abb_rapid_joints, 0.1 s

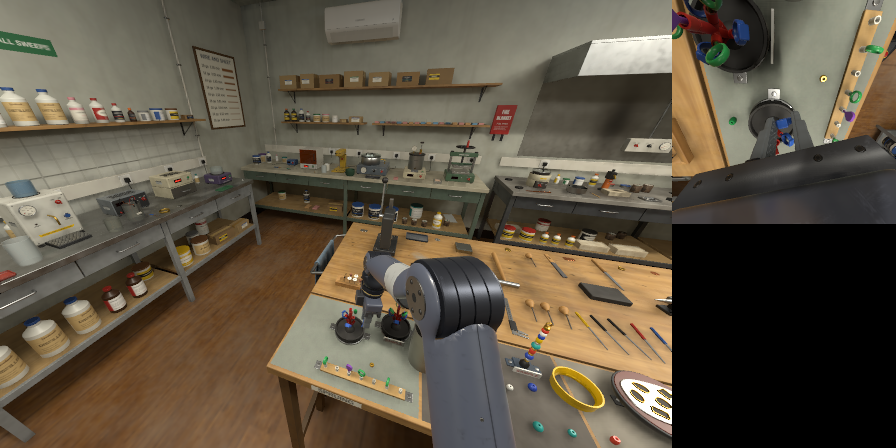R joints -19 44 71 6 66 -88, 545 194 98, -5 9 -99, -97 -26 3, 23. Torso joints 514. Base. Camera 30 175 709, 87 20 -46, 23 -97 0
MoveAbsJ [-19.3,44.4,70.6,6.4,66.3,-88.1], vmax, fine, tool0;
g_MoveTo 23.0;
Set_torso [513.6];
Set_base [0.0,0.0,0.0];

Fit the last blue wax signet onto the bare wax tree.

MoveAbsJ [-17.4,48.4,64.4,12.0,68.0,-98.0], vmax, fine, tool0;
g_MoveTo 18.7;
